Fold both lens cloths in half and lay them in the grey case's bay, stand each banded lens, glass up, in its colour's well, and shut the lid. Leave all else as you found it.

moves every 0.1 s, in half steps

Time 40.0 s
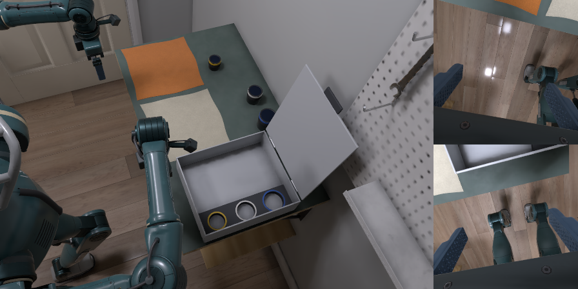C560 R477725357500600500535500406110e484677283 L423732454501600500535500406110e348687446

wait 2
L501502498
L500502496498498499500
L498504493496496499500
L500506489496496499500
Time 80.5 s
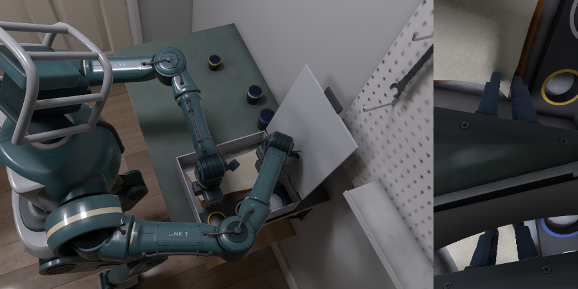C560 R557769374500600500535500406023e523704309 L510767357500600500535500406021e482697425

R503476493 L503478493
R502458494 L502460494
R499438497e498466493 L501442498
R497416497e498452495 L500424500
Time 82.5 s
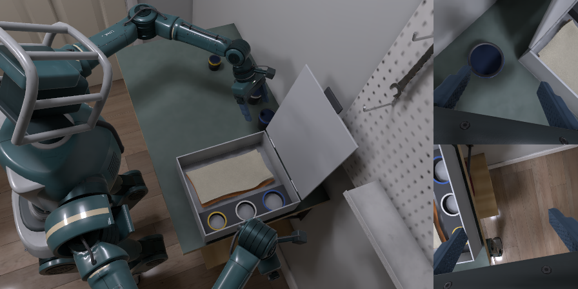C560 R543726305524597510535500406110e487696245 L553748428540584464436497423090e460703472

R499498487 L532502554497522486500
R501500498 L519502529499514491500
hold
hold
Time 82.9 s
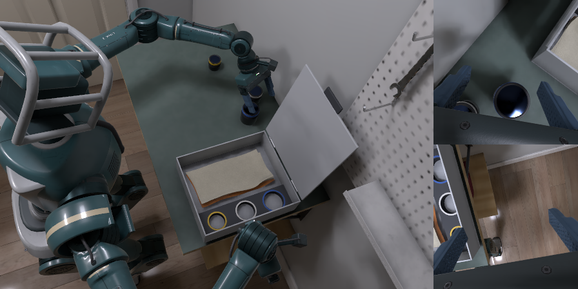C560 R543726305524597510535500406110e486697244 L556748433541582460430500429090e460706472

hold
L492476510
L481450520
L464446548
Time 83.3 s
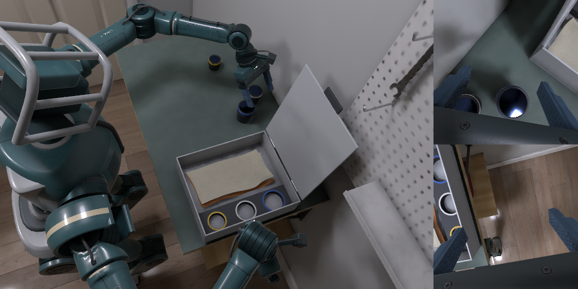C560 R543726305524597510535500406110e486697244 L553742436541582460430500428090e458703474

L451460575500500500497
L441482595e437492550
L436502597499500502495
L433518598
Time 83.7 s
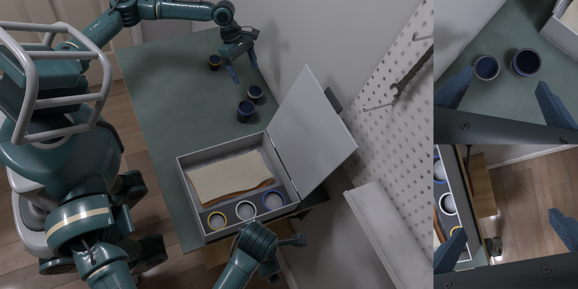C560 R543726305524597510535501406110e486696244 L540739457541582460430500428084e445702484

L431528597
L433530598
L430528599500500500497e436506526
L432526596
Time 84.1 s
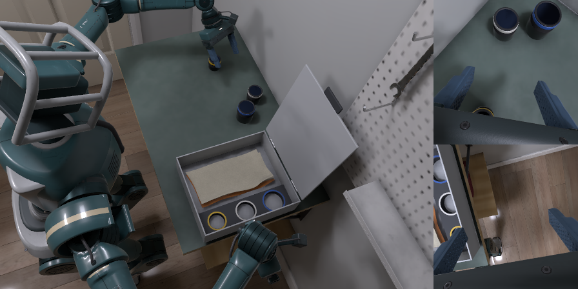C560 R543727305524597510535500406110e486697244 L526745478542582460430501428081e430705491

L433522594
L446518576499500502500
L461512555
L478508528
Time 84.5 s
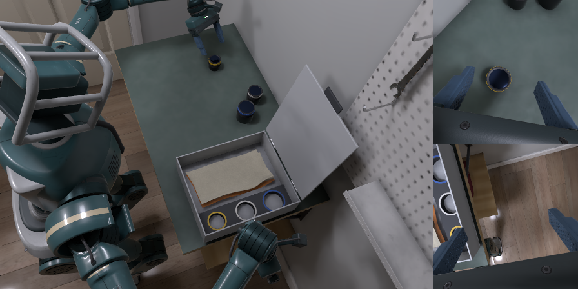C560 R543726305524597510535500406110e486697244 L515749493541582460430500428081e421707493

hold
hold
hold
hold
L493476506
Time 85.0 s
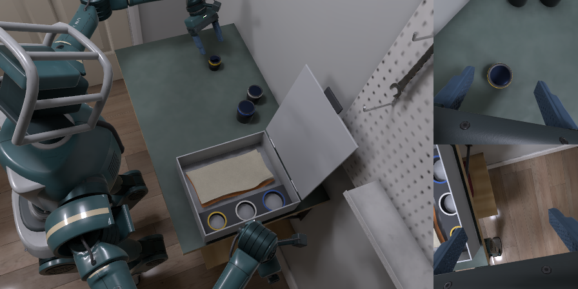C560 R543726305524597509535500406110e486697244 L515748493541582460430500428081e420707493

L491454507
L501452486500506500500
L517466453500512500500e520486497
L537486422500516500500e535492492
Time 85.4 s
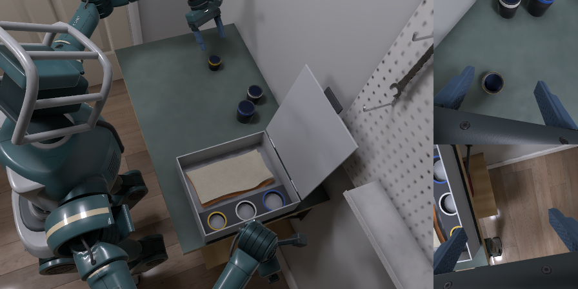C560 R543726305524597509535500406110e486696244 L516739488539582458426500432081e422704493

L550504408500518500500e550498488
L556514402500518500500
L555516404500518500500
L550520408500518500500
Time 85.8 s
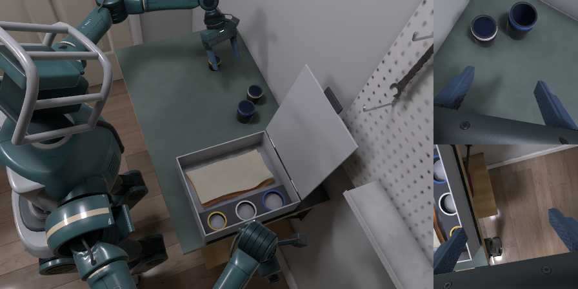C560 R543726305524597509535500406110e486697244 L528742466532582453418500443081e434705489

L549522410500518500500
L548524411500516500500e560508468
L547524413500516500500e560506463
L539520429500514500500e550504466
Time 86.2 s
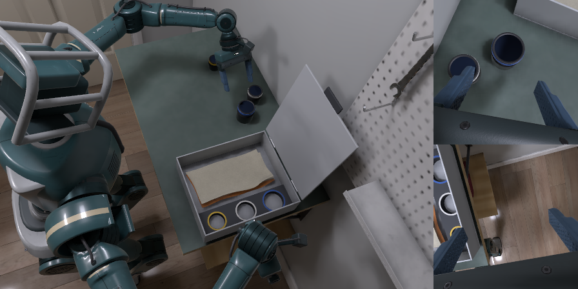C560 R543726305524597509535500406110e486696244 L538747447526582449411500454081e447707482

L527516448500510500500
L516506472
hold
L500500500
hold
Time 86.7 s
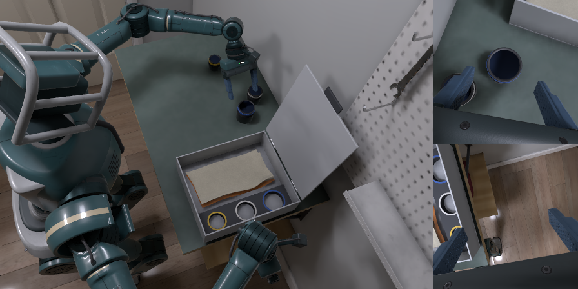C560 R543726305524597509535500406110e486696244 L541749442524582449410500457081e453707478

L501502498
L506514491
L509528482
L512538475501502498500
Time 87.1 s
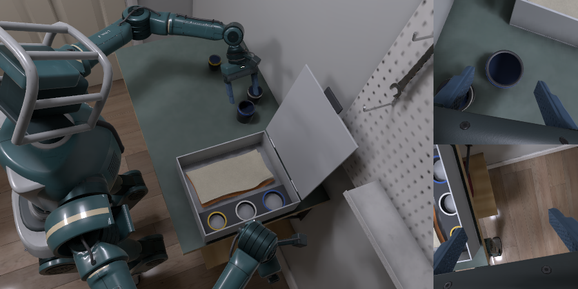C560 R543726305524597509535500406110e486696244 L542753440525582449410500457081e454709477

L514542471
L512538475
L511532478498500499500
L507518488
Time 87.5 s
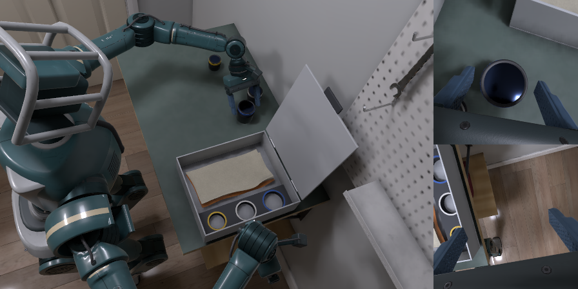C560 R543726305524597509535500406110e486696244 L544761435525582448410500457081e456713474

hold
hold
hold
L500500500500500500466
hold
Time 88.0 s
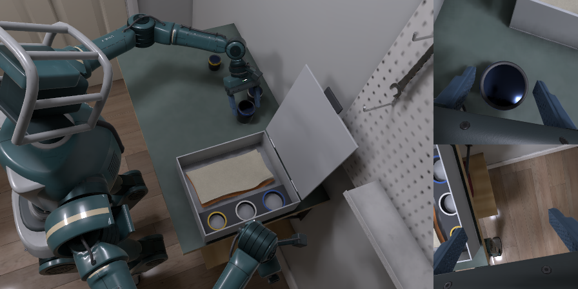C560 R543726305524597509535500406110e486696244 L545761434525582448410500457074e457714474

hold
hold
hold
hold
L500490496
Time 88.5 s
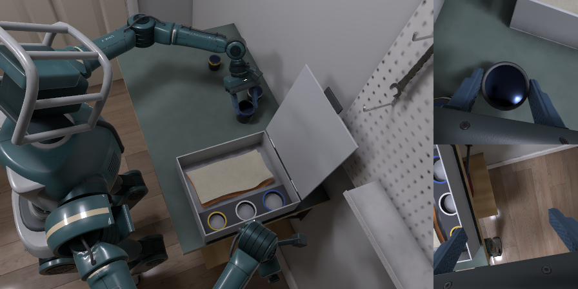C560 R543726305524597509535500406110e486696244 L545761434525582448410500457059e457714474

L498468488500498500500
L494442472500494500500e496466509
L488422448500490500500
L486416428500488500500
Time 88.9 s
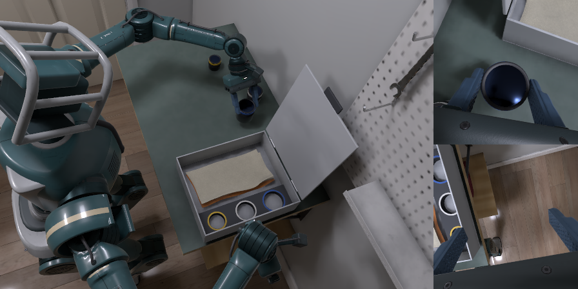C560 R543726305524597509535500406110e486696244 L543750428527582449411500454059e456708475

L484416421500488500500
L492430413500488500500
L505452401500488500500e531462469
L521480394500488500500e547472452
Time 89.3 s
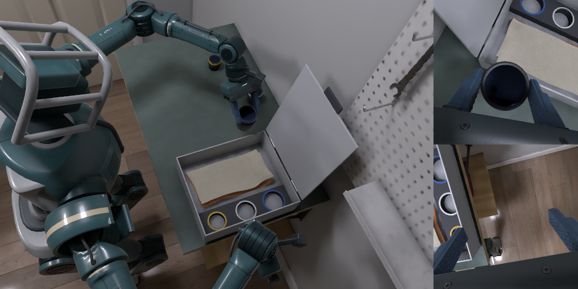C560 R543726305524597509535500406110e486696244 L542736409531582452416500446059e460699472

L535500396498488499500e551484441
L542512400498488499500
L543518403501488498500
L546518400501488498500
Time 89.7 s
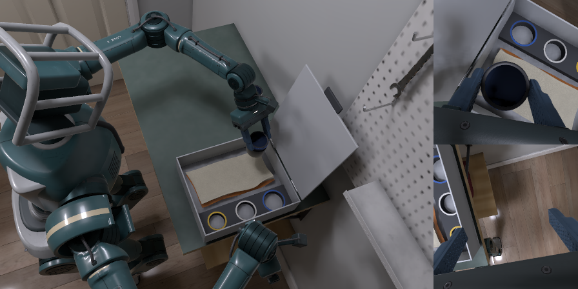C560 R543726305524597509535500406110e486697244 L550738387535582455421500438059e471698458

L545522402500488500500
L545524402500488500500e541504402
L547522404501488498500e532502399
L540522415501488498500e527508399
